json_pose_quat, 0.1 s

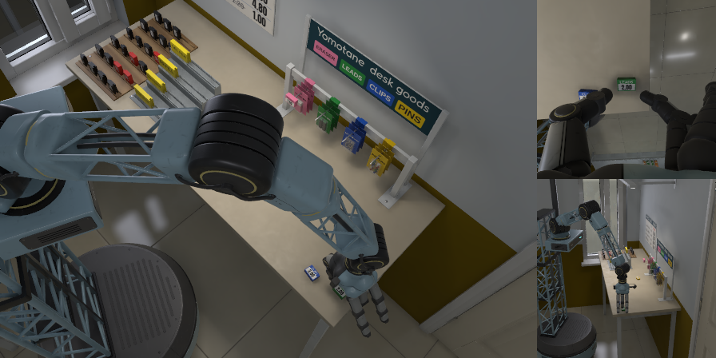R 670 -371 897, -1 0 -100, 22 -98 0, 47, tips 0 -36 176, 30 124 157, 0 34 178, -30 124 158. Base. Camera 303 -620 2087, 23 45 -86, 92 -39 4
{"arm": {"position": [0.670, -0.371, 0.897], "rotation": [0.002, -0.994, -0.110, 0.003], "gripper": 0.047, "thumb": [0.000, -0.036, 0.176], "index": [0.030, 0.124, 0.157], "middle": [0.000, 0.034, 0.178], "ring": [-0.030, 0.124, 0.158]}, "base": [0.000, 0.000, 0.000]}

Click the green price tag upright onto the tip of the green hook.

{"arm": {"position": [0.672, -0.371, 0.892], "rotation": [-0.002, -0.993, -0.119, 0.002], "ring": [-0.030, 0.125, 0.157]}}
